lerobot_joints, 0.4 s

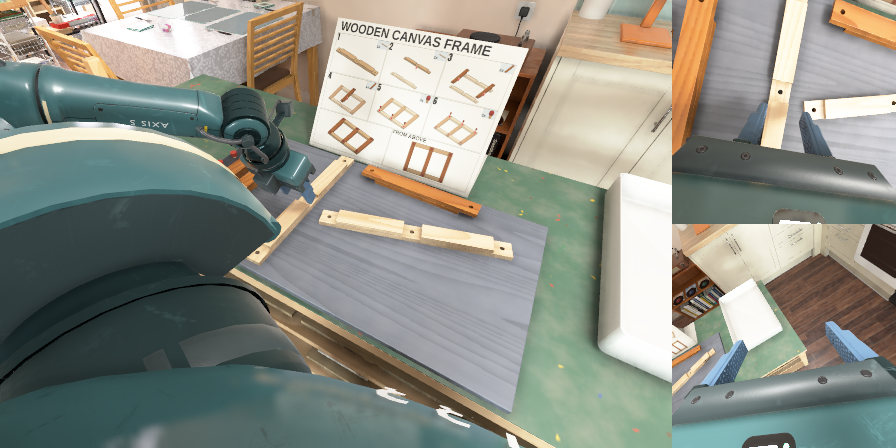R joints 22 102 28 125 -80 83 43, 376 -346 1286, 76 3 -65, -1 -100 -6, 110. L joints 71 110 -88 129 -114 53 47, 327 477 935, 41 13 -90, 33 -94 2, 46. Torso joints 408. Base. Head 51 46. Camera 81 62 1337, 44 54 -72, 77 -64 0
{"right_j1.pos": 22.4, "right_j2.pos": 101.9, "right_j3.pos": 27.5, "right_j4.pos": 125.3, "right_j5.pos": -80.2, "right_j6.pos": 82.5, "right_j7.pos": 43.1, "right_grip.pos": 100, "left_j1.pos": 70.6, "left_j2.pos": 110.5, "left_j3.pos": -88.4, "left_j4.pos": 128.8, "left_j5.pos": -113.7, "left_j6.pos": 53.4, "left_j7.pos": 47.5, "left_grip.pos": 41, "t1.pos": 407.7, "forward.pos": 0.0, "left.pos": 0.0, "turn_left.pos": 0.0, "pan.pos": 50.5, "tilt.pos": 45.8}

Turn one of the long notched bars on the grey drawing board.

{"right_j1.pos": 22.4, "right_j2.pos": 101.9, "right_j3.pos": 27.5, "right_j4.pos": 125.3, "right_j5.pos": -80.2, "right_j6.pos": 82.5, "right_j7.pos": 43.1, "right_grip.pos": 100, "left_j1.pos": 69.4, "left_j2.pos": 109.0, "left_j3.pos": -90.1, "left_j4.pos": 127.6, "left_j5.pos": -116.0, "left_j6.pos": 52.2, "left_j7.pos": 49.4, "left_grip.pos": 41, "t1.pos": 407.8, "forward.pos": 0.0, "left.pos": 0.0, "turn_left.pos": 0.0, "pan.pos": 50.5, "tilt.pos": 45.8}
